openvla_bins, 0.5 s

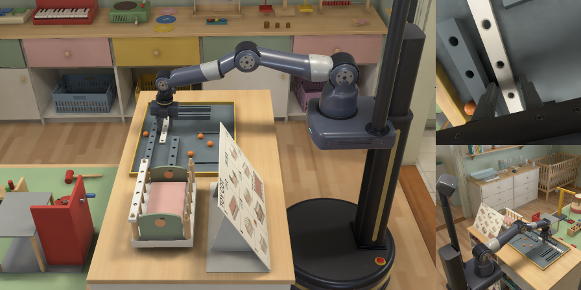R -220 -70 2120, -5 81 58, 100 5 1, 37. Base. Camera 1196, -2 -81 -58

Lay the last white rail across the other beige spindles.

128 131 131 128 128 128 0 128 128 128
